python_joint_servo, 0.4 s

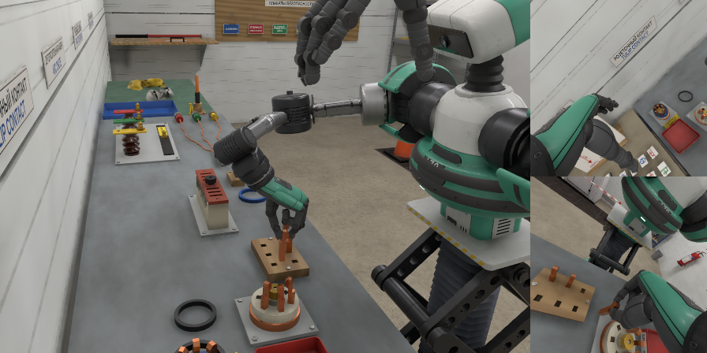R joints 87 23 -82 81 117 -105 -106, 419 -44 134, 0 0 -100, -98 20 0, 2, tips 15 33 124, 16 57 125, 6 44 66, -9 41 58, -21 39 53. L joints 114 49 -45 79 77 -115 16, 480 316 526, -1 -1 -100, -98 17 0, 96, tips 15 12 123, 21 -106 124, 4 -106 125, -13 -107 122, -28 -104 102. Torso joints 255. Base. Camera 700 700 591, -28 -88 -39, -96 29 2
right.servo_j([1.526, 0.405, -1.423, 1.408, 2.038, -1.841, -1.843])
right.gripper.move(0.002)
right.move_thumb(0.015, 0.033, 0.124)
right.move_index(0.016, 0.057, 0.125)
right.move_middle(0.006, 0.044, 0.066)
right.move_ring(-0.009, 0.041, 0.058)
right.move_little(-0.021, 0.039, 0.053)
left.servo_j([1.995, 0.855, -0.780, 1.382, 1.340, -2.006, 0.272])
left.gripper.move(0.096)
left.move_thumb(0.015, 0.012, 0.123)
left.move_index(0.021, -0.106, 0.124)
left.move_middle(0.004, -0.106, 0.125)
left.move_ring(-0.013, -0.107, 0.122)
left.move_little(-0.028, -0.104, 0.102)
torso.move(0.255)
base.move(0.000, 0.000, 0.000)

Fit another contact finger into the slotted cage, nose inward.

right.servo_j([1.578, 0.109, -1.425, 0.923, 2.036, -1.767, -1.777])
right.gripper.move(0.000)
right.move_thumb(0.016, 0.045, 0.121)
right.move_index(0.018, 0.046, 0.122)
right.move_middle(0.006, 0.044, 0.063)
right.move_ring(-0.010, 0.042, 0.056)
right.move_little(-0.021, 0.040, 0.051)
left.servo_j([1.996, 0.855, -0.779, 1.381, 1.340, -2.007, 0.272])
